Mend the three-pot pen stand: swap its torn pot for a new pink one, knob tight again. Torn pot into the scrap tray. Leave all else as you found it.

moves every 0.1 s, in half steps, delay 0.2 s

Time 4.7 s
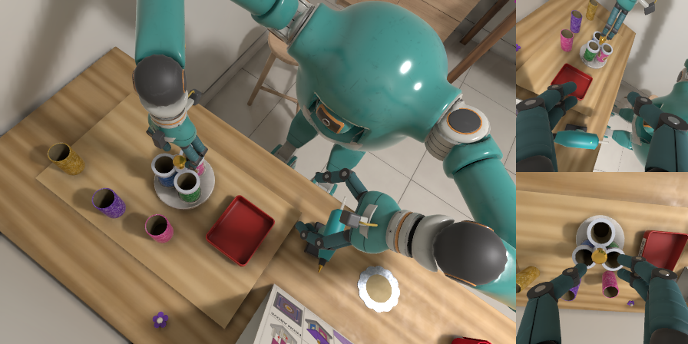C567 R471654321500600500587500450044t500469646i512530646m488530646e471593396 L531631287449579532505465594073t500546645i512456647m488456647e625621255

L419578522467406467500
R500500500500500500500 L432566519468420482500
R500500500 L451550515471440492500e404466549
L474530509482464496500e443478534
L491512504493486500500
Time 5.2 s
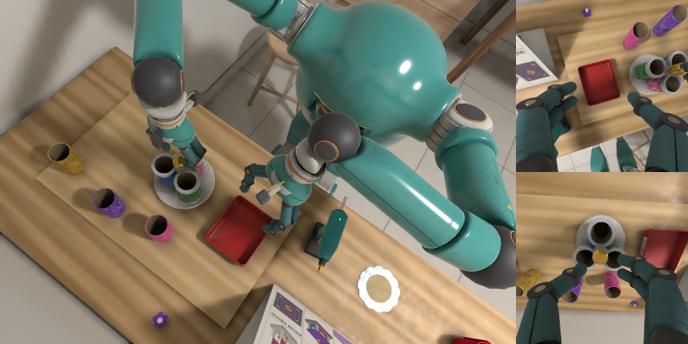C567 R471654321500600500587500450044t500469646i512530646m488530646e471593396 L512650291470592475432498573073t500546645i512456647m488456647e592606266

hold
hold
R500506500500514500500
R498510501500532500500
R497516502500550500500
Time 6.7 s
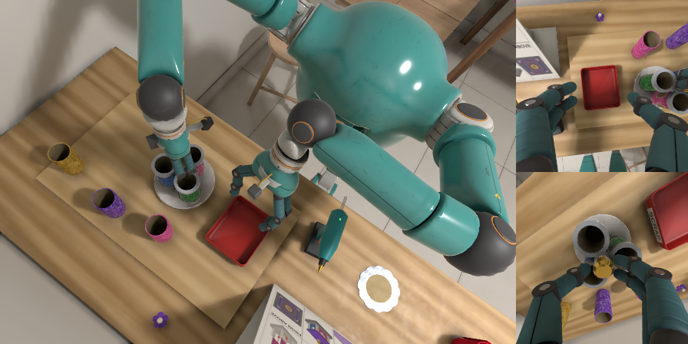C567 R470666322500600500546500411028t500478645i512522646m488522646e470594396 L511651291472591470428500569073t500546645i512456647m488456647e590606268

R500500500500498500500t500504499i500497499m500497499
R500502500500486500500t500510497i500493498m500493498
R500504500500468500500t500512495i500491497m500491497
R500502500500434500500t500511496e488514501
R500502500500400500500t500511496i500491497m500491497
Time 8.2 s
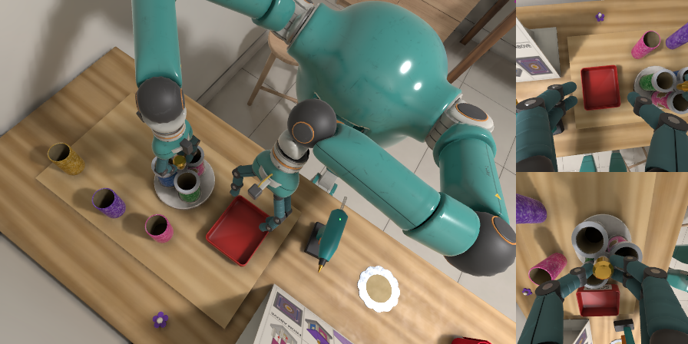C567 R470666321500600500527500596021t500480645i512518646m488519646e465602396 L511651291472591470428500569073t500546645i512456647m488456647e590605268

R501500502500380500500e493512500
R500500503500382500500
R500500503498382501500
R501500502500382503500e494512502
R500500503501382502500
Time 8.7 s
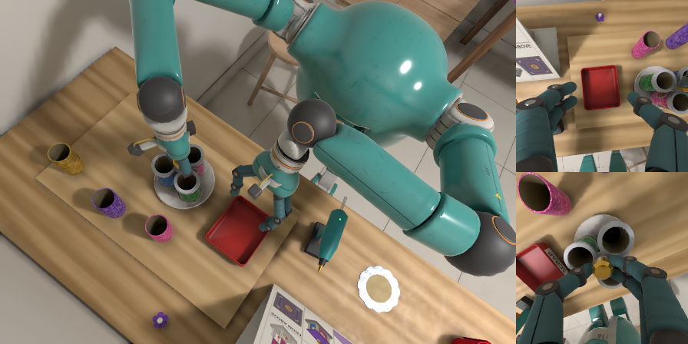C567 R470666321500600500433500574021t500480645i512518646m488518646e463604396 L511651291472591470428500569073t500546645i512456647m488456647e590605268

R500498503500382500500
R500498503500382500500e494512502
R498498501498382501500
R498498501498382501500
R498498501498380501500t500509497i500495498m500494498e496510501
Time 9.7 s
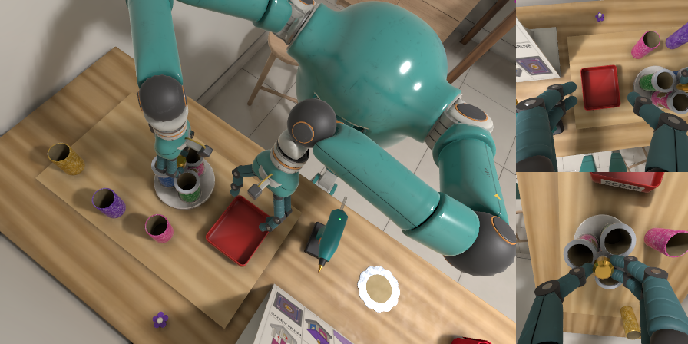C567 R470665322500600500468500405024t500479645i512520646m488520646e461609396 L511651291472591470428500569073t500546645i512456647m488456647e590606268

R502500499500594500500t500497500i500503500
R502500499499614498500
R502500499499618498500t500499500i500502500e503494500
R502500499500618497500t500499500m500501500
R500500500502618499500m500501500
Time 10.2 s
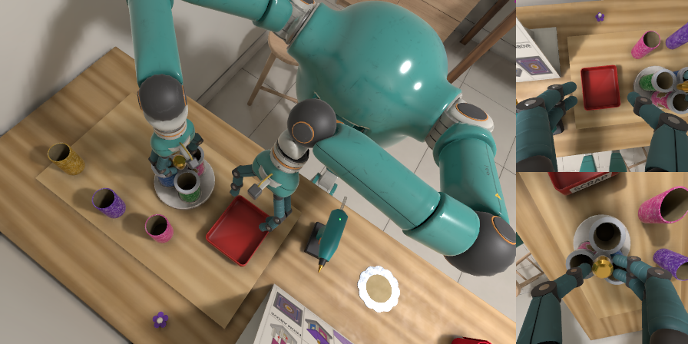C567 R470665322500600500410500456032t500475645i512524646m488524646e462608396 L511651291472591470428500569073t500546645i512456647m488456647e590606268

R499500498500618500500t500499500e504490499
R500500497500620500500
R499500498500620497500e504492499
R499500498499618498500
R500500500500618500500e504492499
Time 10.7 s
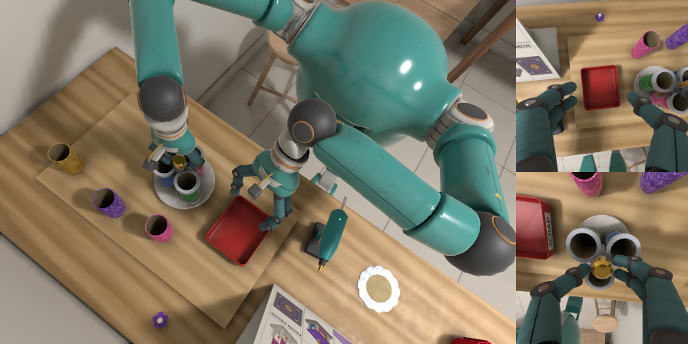C567 R470665322500600500422500562034t500474645i512525646m488525646e463605396 L511651291472591470428500569073t500546645i512456647m488456647e590605268

R500500500502620499500
R500500500502620499500
R498500501500618500500e504492499
R498500501500618500500
R498500501499618498500
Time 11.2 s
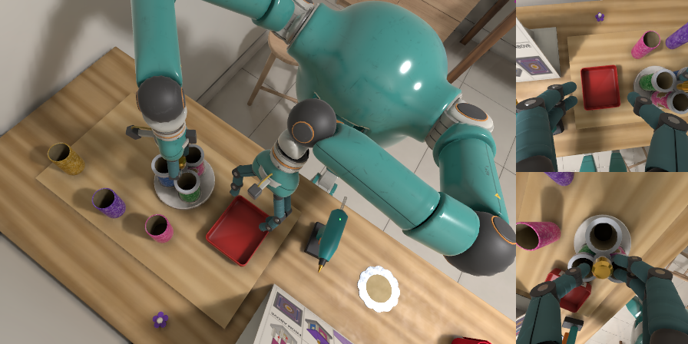C567 R470665322500600500522500598034t500474645i512525646m488525646e465602396 L511651291472591470428500569073t500546645i512456647m488456647e590605268

R500500500499618498500e506490501
R500500500502618499500t500503500i500496500m500496500
R498500501502620499500t500504500i500495500
R498498501500612500500t500504500m500496500e506490501
R501500502500568500500t500504500i500496500m500496500
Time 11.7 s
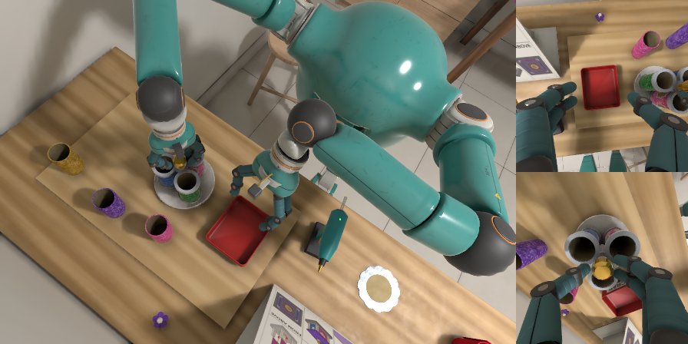C567 R470665322500600500597500522029t500476645i512522647m488522646e467598396 L511651291472591470428500569073t500546645i512456647m488456647e590606268

R500502500500524500500t500501500i500499500m500499500
Rt500504499i500496499m500496499
Rt500509497i500493498m500493498
R500500500500492500500t500512496i500491497m500491497
R499500498500454500500m500491497
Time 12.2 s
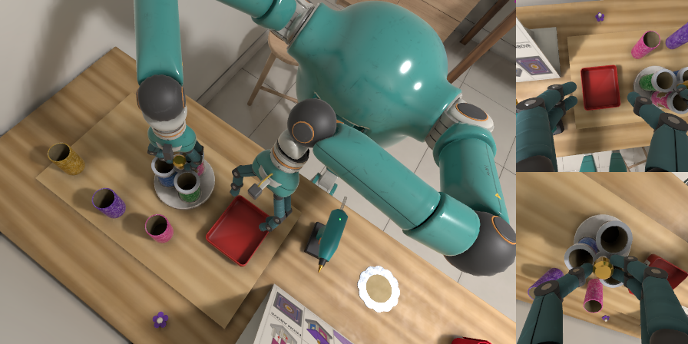C567 R470665322500600500600500492022t500480645i512519646m488520646e467598396 L511651291472591470428500569073t500546645i512456647m488456647e590605268

R499500498500412500500t500511496i500490497m500490497
R499500498500392500500t500511496
R500500500500390500500e490516500
R502500499498390501500i500491497
R502500499498390501500
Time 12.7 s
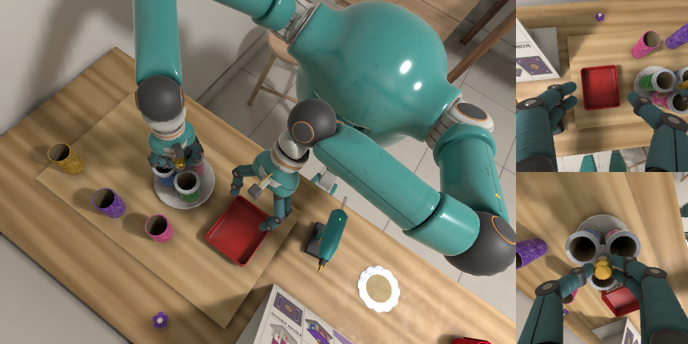C567 R470665322500600500578500563021t500480645i512518646m488519646e466600396 L511651291472591470428500569073t500546645i512456647m488456647e590605268

R502500499500390503500e493512498
R500500500501390502500
R500500500500390500500
R502500499500390500500
R500500500498390501500e493514500
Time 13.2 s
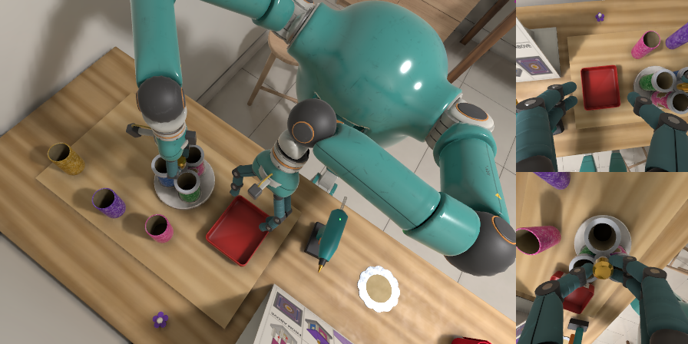C567 R470665321500600500486500599021t500480645i512518646m488519646e464603395 L511651291472591470428500569073t500546645i512456647m488456647e590605268

R501500502498388501500
R501500502500390500500
R501500502501390502500e496510498
R501500502500390503500
R501500502498390501500
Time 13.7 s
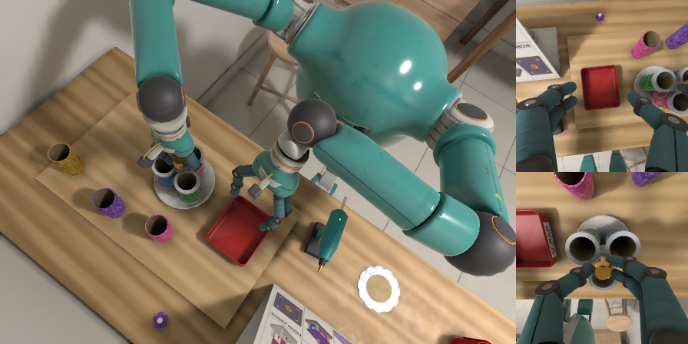C567 R470665321500600500407500538021t500480645i512518646m488519646e463606395 L511651291472591470428500569073t500546645i512456647m488456647e590606268

R500500503500390500500e494512502
R498500501500390500500
R498500501500390500500
R498498501498390501500t500509497i500494498m500493498e496508501
R498500501498390501500t500503499i500498499m500498499
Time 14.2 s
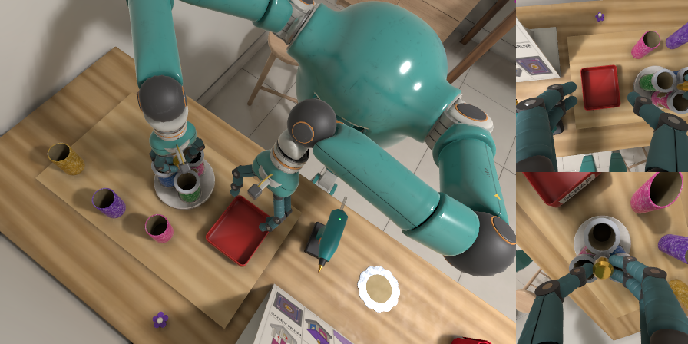C567 R470665322500600500421500439021t500480645i512518646m488519646e462608396 L511651291472591470428500569073t500546645i512456647m488456647e590606268

R498500501501398502500t500499500i500501500m500501500
R498500501501436502500t500498500i500502500m500502500
R500500500500484500500t500497500i500503500m500503500
R500500500499546498500t500497500i500503500m500504500e497506502
R500500500500594500500t500497500i500503500m500503500
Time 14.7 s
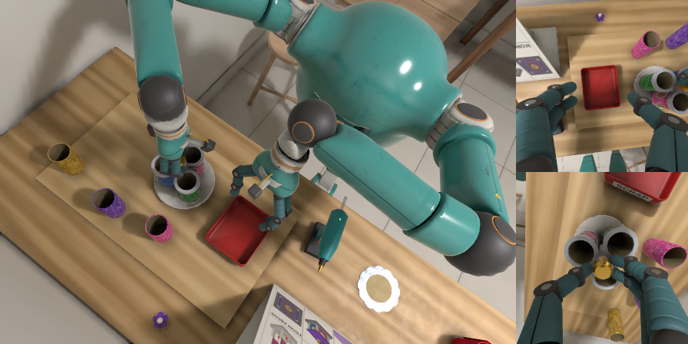C567 R470665322500600500472500404027t500477645i512521646m488522646e461609396 L511651291472591470428500569073t500546645i512456647m488456647e590605268

R499500498500614500500i500503500
R502498496499618498500i500503500m500501500e504490499
R502500499500620497500t500499500m500501500
R500502500502618499500
R499500498500618500500e504492499
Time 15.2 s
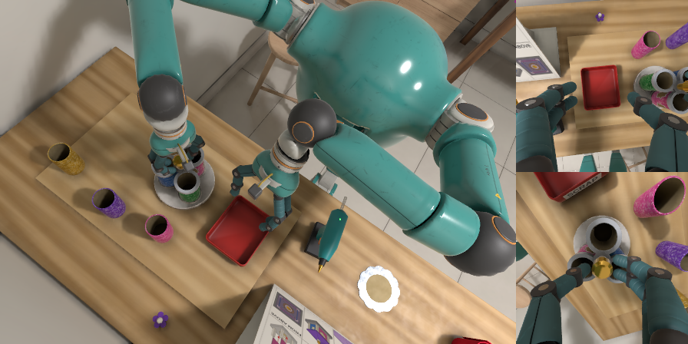C567 R470665322500600500402500479033t500475645i512525646m488524646e462607396 L511651291472591470428500569073t500546645i512456647m488456647e590605268

R500500497500620500500m500501500
R499500498499620498500e503494500
R500498500499618498500
R498500501502618499500
R498500501502618499500e504492499
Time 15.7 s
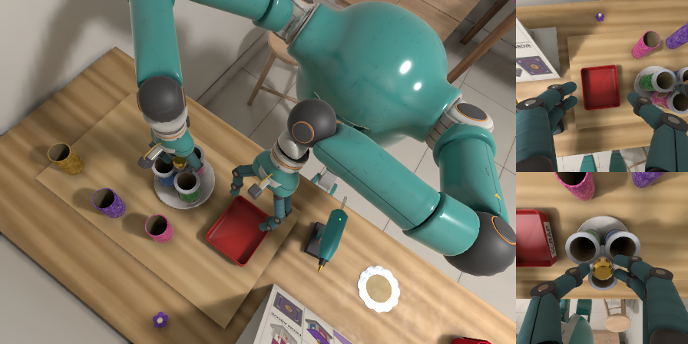C567 R470665321500600500430500571034t500474645i512525646m488525646e463605396 L511651291472591470428500569073t500546645i512456647m488456647e590605268

R499500498500618500500
R498502501500620500500
R498500501500620500500e506490501
R500500500500618497500
R500500500499618498500
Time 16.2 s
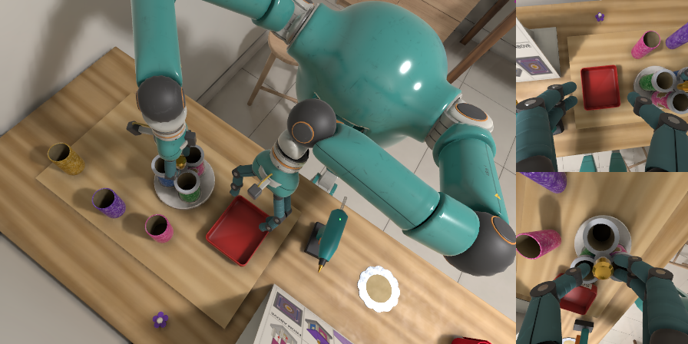C567 R470665322500600500534500594034t500474645i512525646m488525646e465602396 L511651291472591470428500569073t500546645i512456647m488456647e590606268

R500498503500618500500e506488501
R500500503502618499500
R500500500502618499500t500503500i500496500m500496500
R500500500500620500500t500504500e507488500
R500500500500610500500i500496500m500495500
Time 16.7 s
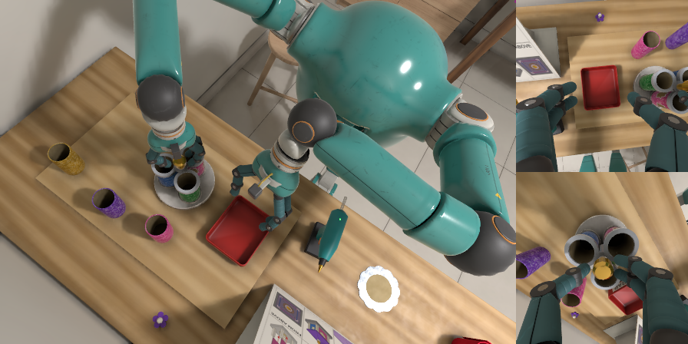C567 R470665322500600500599500510033t500475645i512525646m488525646e467598396 L511651291472591470428500569073t500546645i512456647m488456647e590605268

R498502501499568498500t500504500i500496500m500495500
R500500500500524500500t500501500i500499500m500499500
R500500500500504500500t500505499i500496499m500497499
R500500500t500509497i500493498m500493498
R500500500500492500500t500512496i500491497m500491497
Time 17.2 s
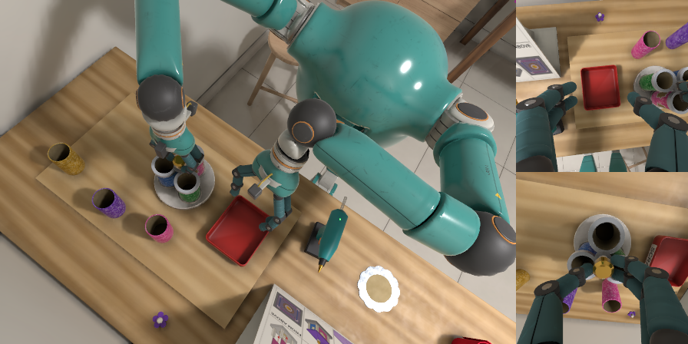C567 R470665322500600500591500458024t500479645i512520646m488520646e468596396 L511651291472591470428500569073t500546645i512456647m488456647e590605268

R500498500500450500500
R500498500500406500500t500511496i500490497m500491497e491514502
R500498500500386500500
R502498499500382503500t500509497i500492498m500493498
R502498499500382503500t500510497m500492498e492514499
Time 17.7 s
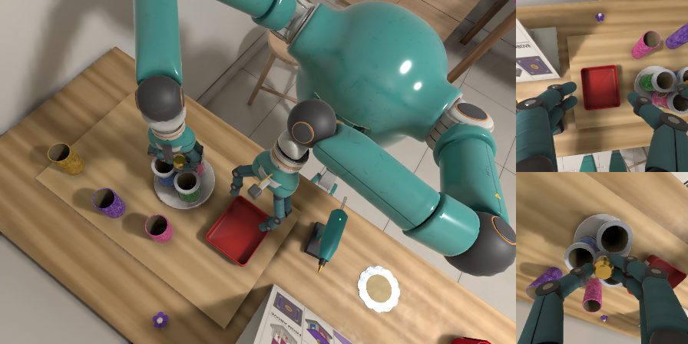C567 R470665322500600500596500527021t500481645i512519646m488519646e467599396 L511651291472591470428500569073t500546645i512456647m488456647e590606268

R500498500500382500500t500511496i500491497m500491497
R500498500500382500500
R500498500498382501500e491514502
R500500500498382501500t500512496
R500498500500382503500
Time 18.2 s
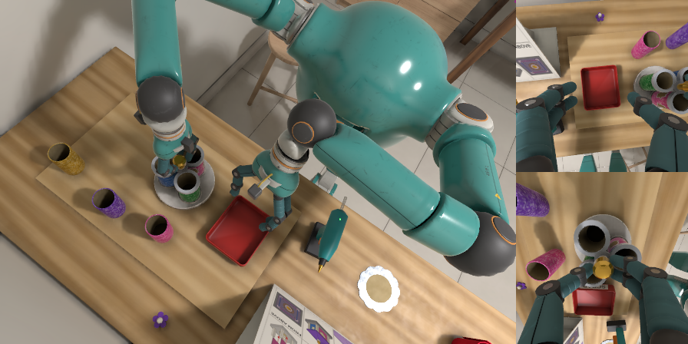C567 R470665321500600500529500596021t500481645i512519646m488518646e464602396 L511651291471591470428500569073t500546645i512456647m488456647e590605268

R500498500501382502500e496510498
R500500500501382502500
R500498500498382501500
R500498500498380501500e493512500
R500500500500382500500
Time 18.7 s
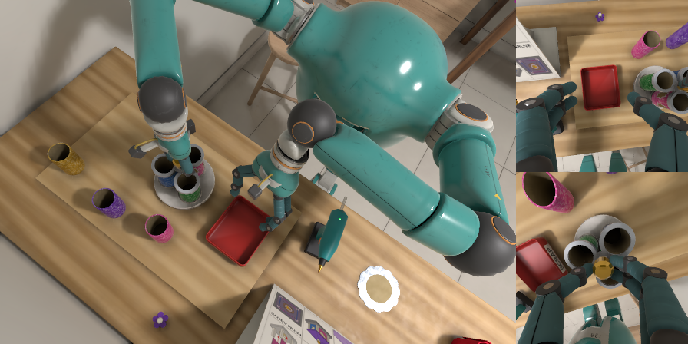C567 R470665321500600500427500568021t500481645i512519646m488518646e463604396 L511651291472591470428500569073t500546645i512456647m488456647e590606268

R500498500500382500500t500511496i500492498m500492498
R500498500498382501500e496510501
R500500500498382501500
R498500501498382501500
R498498501500382503500t500508497i500494498m500495498e494512499
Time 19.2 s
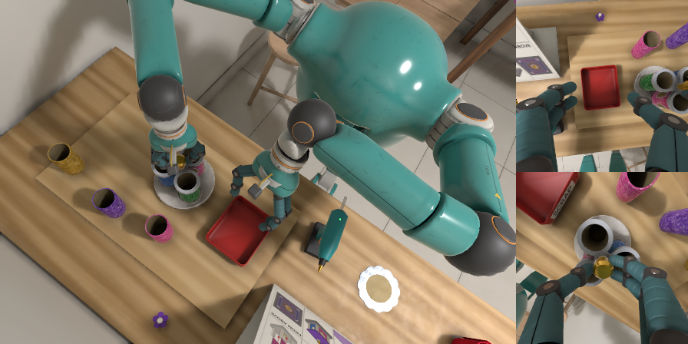C567 R470665322500600500411500454021t500481645i512519646m488518646e462608396 L511651291472591470428500569073t500546645i512456647m488456647e590606268

R500498500501380502500t500503499i500498499m500498499
R500500500500390500500t500499500i500501500m500501500
R500500500500432500500t500498500i500502500m500502500
R500500500500484500500t500497500i500503500m500503500
R502500499500544500500t500496500i500504500m500504500e498504501
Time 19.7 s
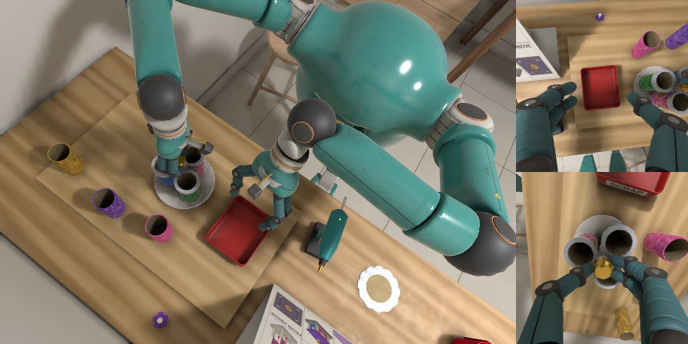C567 R470665322500600500475500403024t500479645i512520647m488520646e461609396 L511651291472591470428500569073t500546645i512456647m488456647e590605268

R502500499500594500500m500504500
R500500500502616499500i500503500
R502498499499618498500t500498500m500502500
R502500499499618498500e503494500
R499500498502618499500m500501500
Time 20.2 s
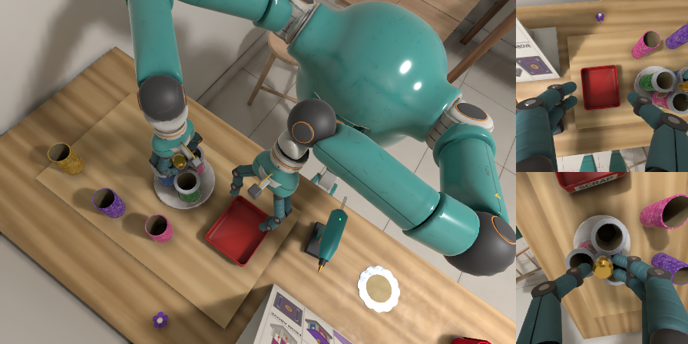C567 R470665322500600500414500449032t500475645i512524647m488524646e462607396 L511651291472591470428500569073t500546645i512456647m488456647e590605268

R499500498502618499500
R500500497500618500500e503492500
R500500500500618500500
R499502498500620500500
R499500498499618498500e504492499
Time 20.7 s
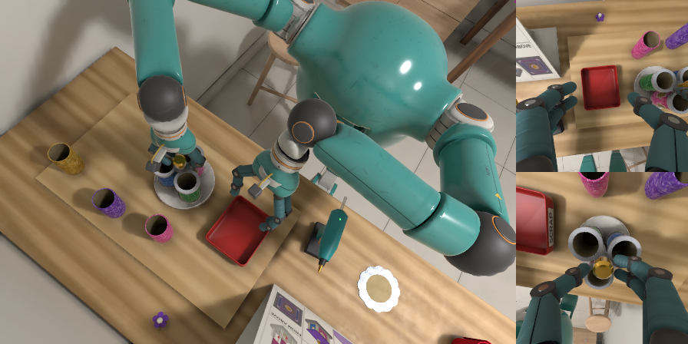C567 R470665321500600500423500564034t500474645i512525647m488525646e463605395 L511651291472591470428500569073t500546645i512456647m488456647e590605268

R500500500499618498500
R498500501502618499500
R498498501502618499500e506490498
R498500501500620500500
R498502501500620500500e504492502
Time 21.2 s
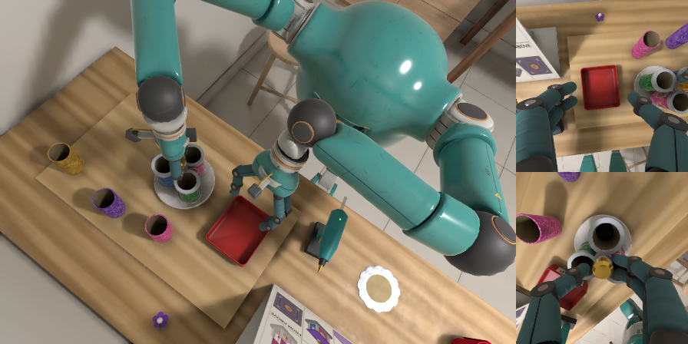C567 R470665321500600500513500599034t500474645i512525647m488525646e464602395 L511651291472591470428500569073t500546645i512456647m488456647e590605268

R500500500499618498500
R498500501499618498500
R498500501502618499500e507490500
R500500500502618499500t500504500i500496500m500496500
R500500500500618500500t500505500i500495500m500495500
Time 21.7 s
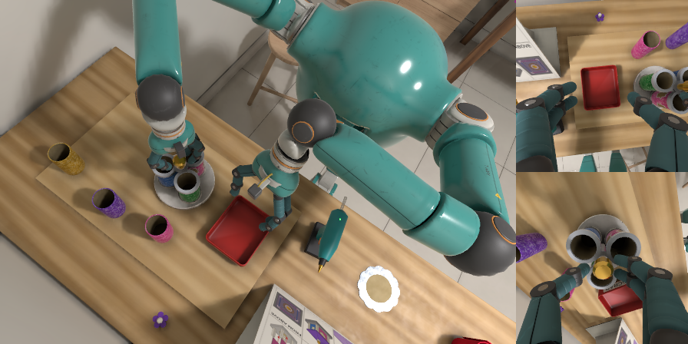C567 R470665322500600500595500531034t500474645i512525647m488525646e466599396 L511651291472591470428500569073t500546645i512456647m488456647e590605268

R501498502500610500500i500495500e508486501
R501500502500570500500t500504500i500496500m500495500
Rt500503499i500497499m500498499
Rt500508497i500494498m500494498
Rt500512495i500491497m500491497
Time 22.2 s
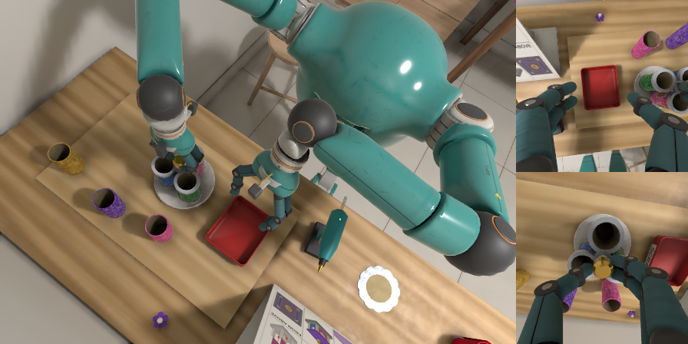C567 R470665322500600500590500457024t500479645i512520647m488520647e468596396 L511651291472591470428500569073t500546645i512456647m488456647e590605268

R500500500500492500500
R500498500500450500500t500512496i500491497
R499498498500406500500
R499498498500386500500e489518499
R499498498500382500500
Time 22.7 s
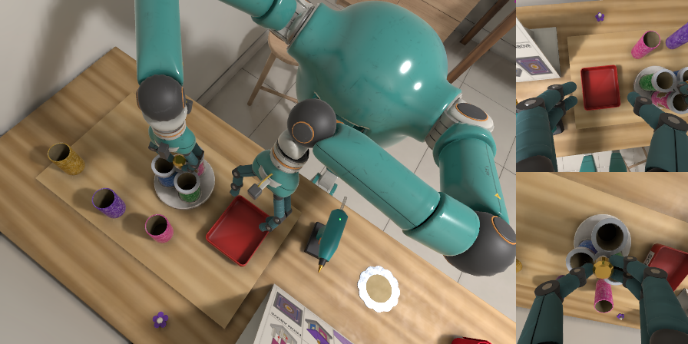C567 R470665322500600500600500492021t500481645i512519646m488519646e467597396 L511651291472591470428500569073t500546645i512456647m488456647e590605268

R500500500498382501500
R502500499498382501500e493512500
R502498499500380503500
R500498500501380502500e492514499
R500500500500382500500
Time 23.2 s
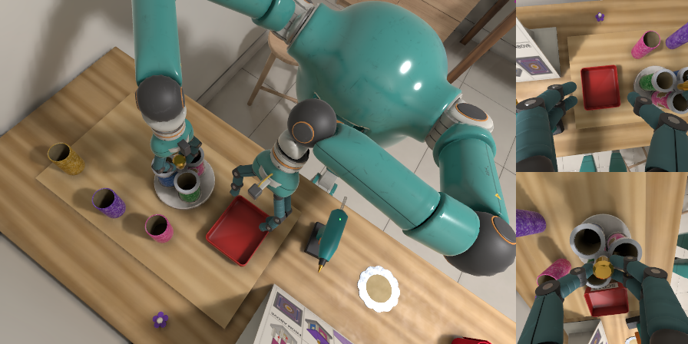C567 R470665321500600500551500586021t500481645i512519646m488519646e465601396 L511651291472591470428500569073t500546645i512456647m488456647e590606268

R500500500498382501500
R500498500498382501500e494512499
R500500500500382503500
R500500500498382501500
R500498500500380500500e494512499
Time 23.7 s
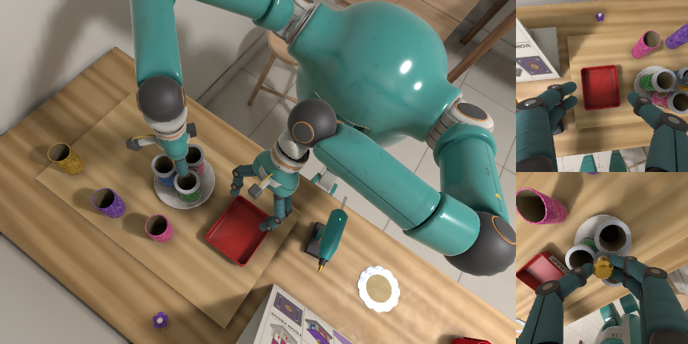C567 R470665321500600500445500583021t500481645i512519646m488519646e463604395 L511651291472591470428500569073t500546645i512456647m488456647e590606268

R500498500500380500500
R500500500498382501500
R500498500498382501500e496508501
R500498500498380501500
R500500500498382501500e494512499
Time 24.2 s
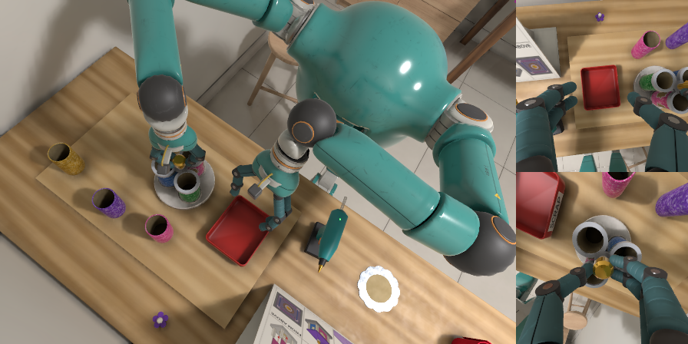C567 R470665322500600500401500486021t500481645i512518646m488519646e462607396 L511651291471591470428500569073t500546645i512456647m488456647e590606268

R500498500500382503500
R499498498501382502500
R499498498500390500500e496510498
R500496500500430500500
R500492500
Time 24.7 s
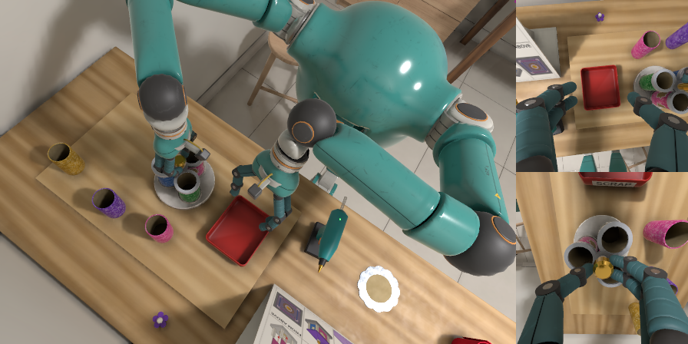C567 R470665322500600500473500404021t500481645i512518646m488519646e461609395 L511651291472591470428500569073t500546645i512456647m488456647e590605268

R500492500500496500500
hold
hold
hold
R497478500
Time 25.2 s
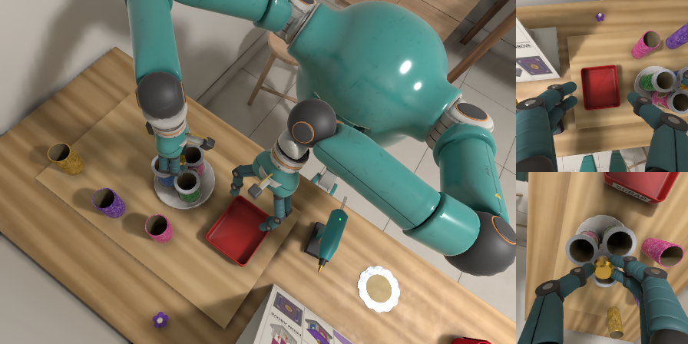C567 R470663322500600500478500403021t500481645i512518646m488519646e461609395 L511651291472591470428500569073t500546645i512456647m488456647e590605268

R488458504500504500500
R459464512500524500500
R426482519500544500500
R405494525500556500500
R399500527500560500500e491512522
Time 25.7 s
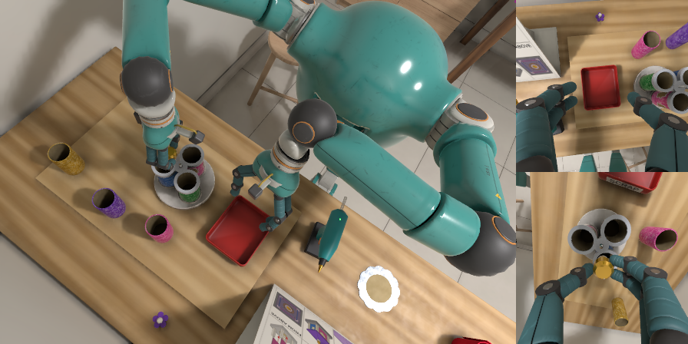C567 R461657324500600500461500408021t500481645i512518646m488519646e461608398 L511651291471591470428500569073t500546645i512456647m488456647e590605268

R399512527500564500500e490518513
R405528525500570500500
R432556517500574500500
R460580508500576500500
R484596502500574500500
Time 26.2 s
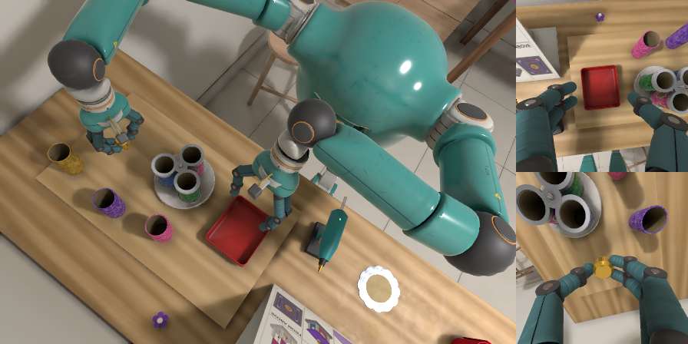C567 R436666331501600500410501456021t500481645i512518646m488519646e459611402 L511651291472591470428500569073t500546645i512456647m488456647e590605268

R497600500500568500500e491528504
R500588500500556500500e493524500
R500568500498544501500e498508497
R502548499498526501500
R502532499t500508497i500493498m500493498
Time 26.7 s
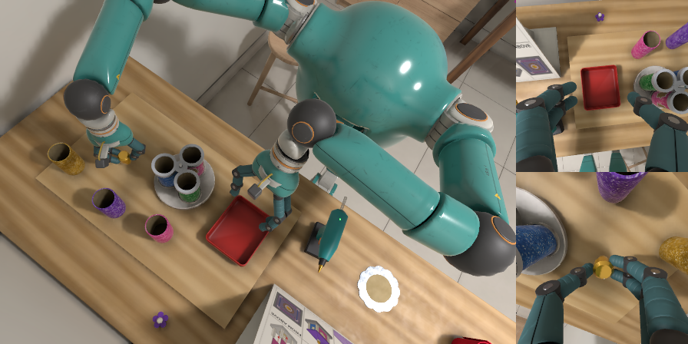C567 R434687332500600500400500506021t500481645i512518646m488519646e457617401 L511651291472591470428500569073t500546645i512456647m488456647e590605268

R500516500t500503499i500498499m500498499
R500504500t500499500i500501500m500501500
Rt500498500i500502500m500502500
Rt500497500i500503500m500503500
Rt500496500i500504500m500504500
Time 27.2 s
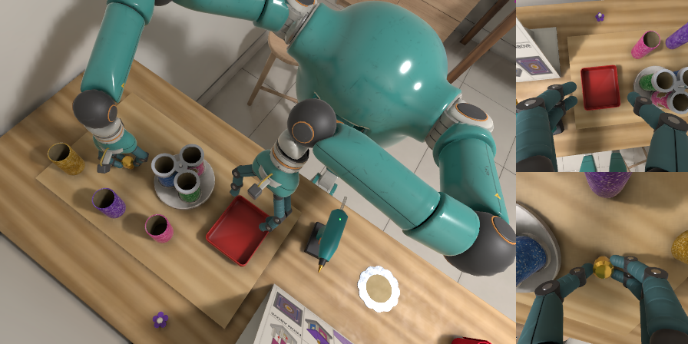C567 R434691332500600500400500509024t500479645i512520646m488520646e457617401 L511651291472591470428500569073t500546645i512456647m488456647e590605268

hold
Rt500497500i500503500m500503500
R500496500t500496500i500505500m500504500
R500474500t500488500i500513500m500512500
R500446500t500480500i500520500m500520500
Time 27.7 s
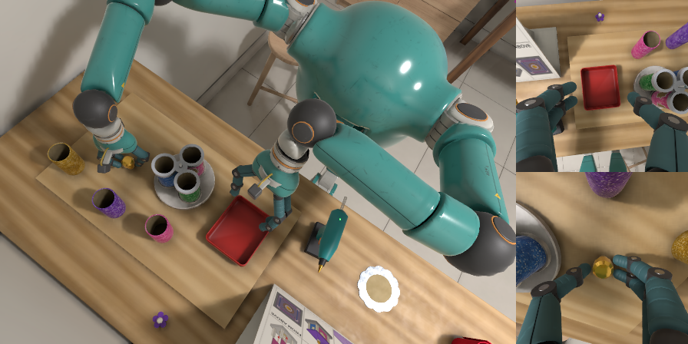C567 R434691332500600500400500509035t500473645i512526646m488526646e457617401 L511651291472591470428500569073t500546645i512456647m488456647e590606268

R500420500t500474500i500525500m500526500
R503406500t500472500i500528500m500528500
R513400497t500478500i500523500m500523500
R528404494e509476496
R559436482t500494500
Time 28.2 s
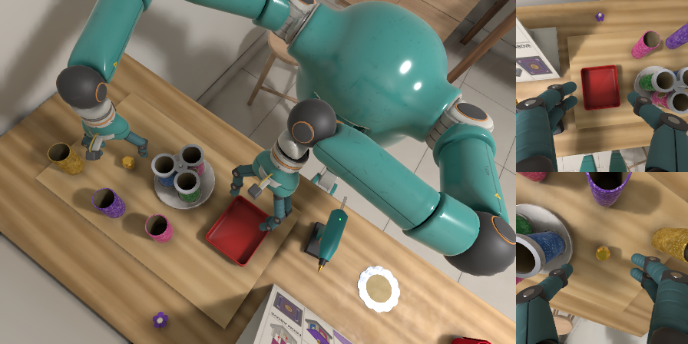C567 R436670331500600499400500509100t500441646i512558647m488558647e459610402 L511651291472591470428500569073t500546645i512456647m488456647e590606268

R588472473
R601494471
R598506473502500499500
R580510479e507494480
R558508483e503500485
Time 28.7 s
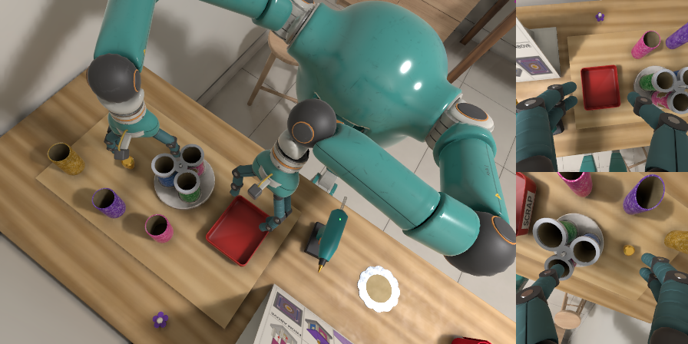C567 R458661324500600500400500509112t500435646i512564647m488564647e462606399 L511651291472591470428500569073t500546645i512456647m488456647e590605268

R531504491
hold
hold
hold
hold
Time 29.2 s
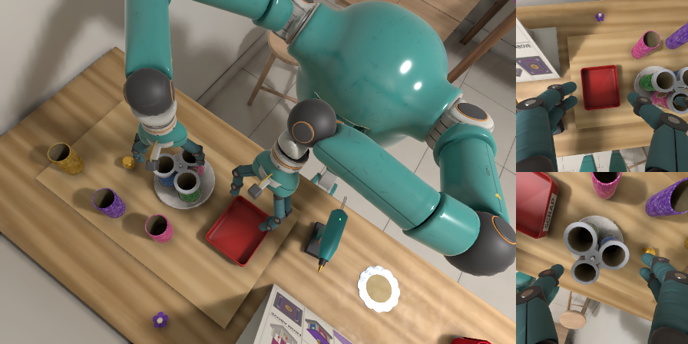C567 R466662322500600500400500509112t500435646i512564647m488564647e463605397 L511651291472591470428500569073t500546645i512456647m488456647e590605268

R499518498
R499536498
R499540498
R499536498
R500532500
